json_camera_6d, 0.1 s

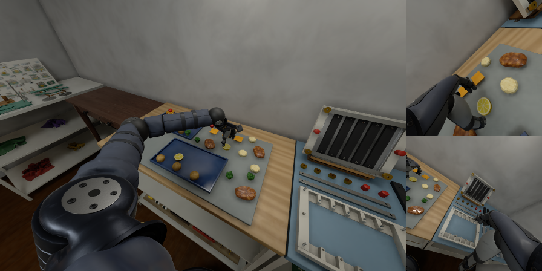R 301 128 145, 0 77 63, 65 -48 59, 96, tips 15 -12 123, 21 106 124, 4 106 125, -13 107 122, -28 104 102. L 132 27 748, 0 77 63, -64 49 -59, 66, tips 15 -6 124, 24 -87 125, 7 -87 125, -10 -40 66, -21 -39 59. Base. Camera 560, 0 -77 -63
{"right": {"position": [0.301, 0.128, 0.145], "rotation": [-0.757, -0.415, 0.505, 0.653, -0.480, 0.585], "gripper": 0.096, "thumb": [0.015, -0.012, 0.123], "index": [0.021, 0.106, 0.124], "middle": [0.004, 0.106, 0.125], "ring": [-0.013, 0.107, 0.122], "little": [-0.028, 0.104, 0.102]}, "left": {"position": [0.132, 0.027, 0.748], "rotation": [0.768, 0.404, -0.497, -0.641, 0.489, -0.592], "gripper": 0.066, "thumb": [0.015, -0.006, 0.124], "index": [0.024, -0.087, 0.125], "middle": [0.007, -0.087, 0.125], "ring": [-0.010, -0.040, 0.066], "little": [-0.021, -0.039, 0.059]}, "base": [0.000, 0.000, 0.000]}

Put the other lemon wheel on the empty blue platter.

{"right": {"position": [0.301, 0.128, 0.145], "rotation": [-0.757, -0.415, 0.505, 0.653, -0.480, 0.585], "gripper": 0.096, "thumb": [0.015, -0.012, 0.123], "index": [0.021, 0.106, 0.124], "middle": [0.004, 0.106, 0.125], "ring": [-0.013, 0.107, 0.122], "little": [-0.028, 0.104, 0.102]}, "left": {"position": [0.132, 0.042, 0.761], "rotation": [0.768, 0.404, -0.497, -0.640, 0.488, -0.593], "gripper": 0.056, "thumb": [0.015, -0.011, 0.124], "index": [0.024, -0.082, 0.125], "middle": [0.007, -0.082, 0.125], "ring": [-0.010, -0.040, 0.066], "little": [-0.021, -0.039, 0.059]}, "base": [0.000, 0.000, 0.000]}
